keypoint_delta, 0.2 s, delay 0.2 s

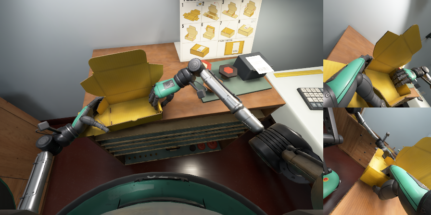R -12 507 329, -24 97 -9, -93 -25 -26, 3, tips 17 41 122, 23 58 125, 4 59 125, -13 60 122, -27 64 109. L -210 481 284, 97 12 19, 19 -2 -98, 96, tips 14 32 111, 22 -125 111, 4 -125 113, -13 -124 110, -27 -118 91. Base. Head 0 54. Camera 1358, 0 84 54, 100 0 0

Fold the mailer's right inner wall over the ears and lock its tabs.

R507511522476488456486486459t501507498i498495497m500497498r501497499l500501500 L499513499501486502500494502t500499500i500502501m500500500r500500500l499495494 B500500500
